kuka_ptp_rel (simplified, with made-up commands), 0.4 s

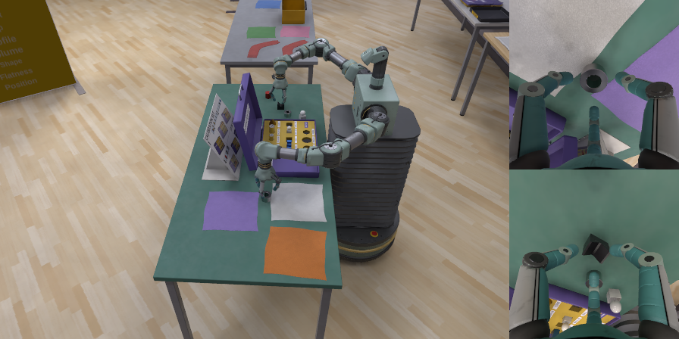R joints 110 54 -116 94 -108 96 7, 510 -360 69, 0 0 -100, -100 0 0, 54, tips 0 -35 147, 30 18 146, -30 17 146. L joints 98 53 -100 66 -118 107 54, 566 455 63, 0 0 -100, 27 96 0, 72, tips 0 44 147, 38 -22 146, -38 -22 146. Torso joints 253. Base. Camera 485 1786 1354, 7 -75 -66, -100 -7 -4

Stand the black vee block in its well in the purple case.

R: PTP_REL {A1 -3.77, A2 0.34, A3 0.28, A4 0.28, A5 -0.90, A6 -3.62, A7 1.99}
R: GRIP(53.8)
L: PTP_REL {A1 -3.34, A2 0.03, A3 0.96, A4 0.14, A5 0.38, A6 -3.29, A7 1.77}
